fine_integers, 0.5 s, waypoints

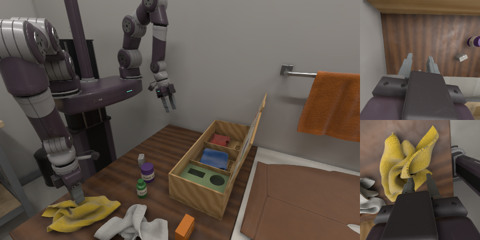R 254 -333 42, 0 0 -100, -99 16 0, 34. L 322 187 216, 32 0 -95, -14 -99 -4, 40. Base. Camera 793 -530 532, -46 79 -41, 87 50 -1
25401,-33266,4169,-20384,23852,-7,3360,32175,18680,21578,-30722,2220,-5121,3962,0,0,0

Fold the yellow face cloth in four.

25291,-33556,2193,-20523,23810,-110,3360,32181,18708,21515,-30720,2218,-5125,3962,-6,13,-3
